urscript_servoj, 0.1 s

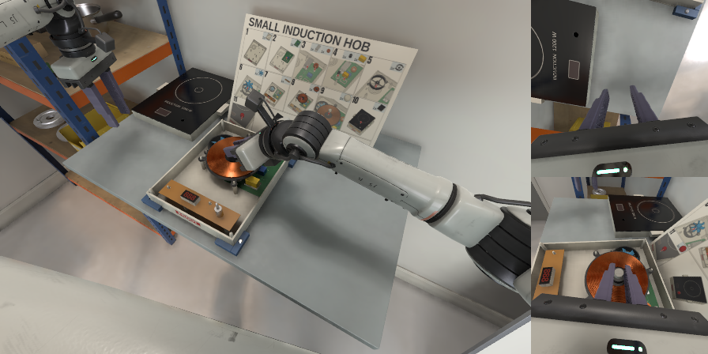R joints 62 6 -76 85 -132 49 17, 521 202 72, 37 67 -64, 88 -48 0, 20. L joints 90 55 -91 50 -89 90 -89, 540 532 92, 0 0 -100, -99 -11 0, 46. Torso joints 349. Base. Head 15 52. Camera 142 19 490, 59 16 -79, 26 -97 0
servoj([1.0766, 0.1018, -1.3240, 1.4838, -2.3054, 0.8499, 0.2908]) # right
rq_move(215) # right
servoj([1.5764, 0.9610, -1.5920, 0.8664, -1.5574, 1.5633, -1.5580]) # left
rq_move(163) # left
set_torso([0.349])
set_base([0.000, 0.000, 0.0000])
set_head([0.2609, 0.9108])

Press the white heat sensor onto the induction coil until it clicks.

servoj([1.0756, 0.0999, -1.3257, 1.4796, -2.3051, 0.8500, 0.2898]) # right
rq_move(187) # right
servoj([1.5761, 0.9597, -1.5920, 0.8638, -1.5572, 1.5633, -1.5593]) # left
set_head([0.2627, 0.9089])
